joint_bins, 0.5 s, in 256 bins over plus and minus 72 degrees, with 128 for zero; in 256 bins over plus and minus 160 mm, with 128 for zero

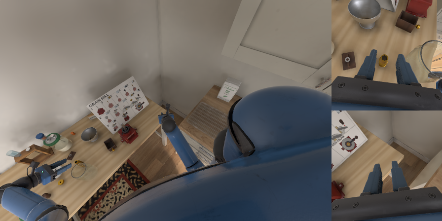R joints -4 -13 123 -21 -63 -155, 514 -272 204, 72 -26 -64, -33 -94 0, 23. L joints 45 27 57 49 -98 75, 538 407 128, 38 -67 -64, -87 -49 0, 42. Torso joints 815. Base. Camera 110 -63 894, 51 -28 -82, -49 -87 -1

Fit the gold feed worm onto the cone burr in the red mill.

128 128 128 128 128 128 63 125 126 119 129 144 127 115 128 128 128 128
